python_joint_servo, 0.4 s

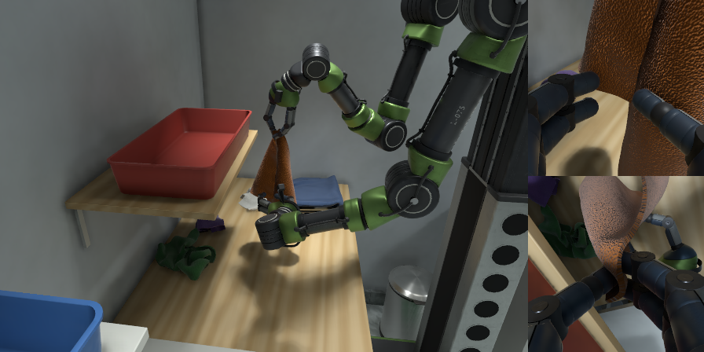R joints -30 9 129 -34 -97 -145, 493 -70 467, 17 0 -99, -92 35 -16, 0, tips 0 -4 145, 12 2 146, -12 2 146. L joints -5 8 61 81 -97 -17, 505 -46 261, 42 -90 -14, -90 -43 -1, 26, tips 0 22 145, 12 -21 147, -12 -21 147. Torso joints 835. Base. Camera 390 936 806, 13 -89 -43, -99 -14 0
right.servo_j([-0.518, 0.150, 2.245, -0.596, -1.697, -2.535])
right.gripper.move(0.000)
right.move_thumb(0.000, -0.004, 0.145)
right.move_index(0.012, 0.002, 0.146)
right.move_middle(-0.012, 0.002, 0.146)
left.servo_j([-0.093, 0.137, 1.067, 1.408, -1.688, -0.304])
left.gripper.move(0.026)
left.move_thumb(0.000, 0.022, 0.145)
left.move_index(0.012, -0.021, 0.147)
left.move_middle(-0.012, -0.021, 0.147)
torso.move(0.835)
base.move(0.000, 0.000, 0.000)

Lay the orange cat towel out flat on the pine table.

right.servo_j([-0.518, 0.150, 2.245, -0.595, -1.697, -2.538])
right.move_thumb(0.000, 0.027, 0.123)
right.move_index(0.012, -0.022, 0.131)
right.move_middle(-0.012, -0.023, 0.130)
left.servo_j([-0.136, 0.166, 1.021, 1.422, -1.646, -0.315])
left.move_thumb(0.000, 0.022, 0.146)
base.move(0.000, 0.000, 0.001)
